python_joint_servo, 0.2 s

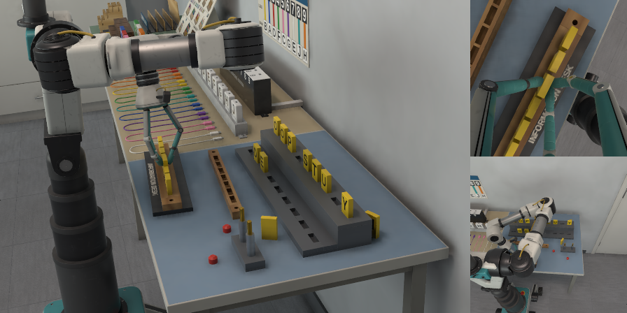R joints 96 17 -103 132 -92 94 122, 246 -64 80, 4 -26 -96, -99 10 -7, 7, tips 0 -15 199, 8 4 198, -4 5 198. Torso joints 326. Base. Camera 72 -1661 813, 20 89 -42, 97 -25 -6
arm.servo_j([1.680, 0.298, -1.800, 2.311, -1.598, 1.641, 2.126])
arm.gripper.move(0.007)
arm.move_thumb(0.000, -0.015, 0.199)
arm.move_index(0.008, 0.004, 0.198)
arm.move_middle(-0.004, 0.005, 0.198)
torso.move(0.326)
base.move(0.000, 0.000, 0.000)

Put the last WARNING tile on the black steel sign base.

arm.servo_j([1.670, 0.298, -1.810, 2.306, -1.612, 1.635, 2.130])
arm.gripper.move(0.000)
arm.move_thumb(0.000, 0.001, 0.194)
arm.move_index(0.007, -0.004, 0.196)
arm.move_middle(-0.001, -0.009, 0.194)
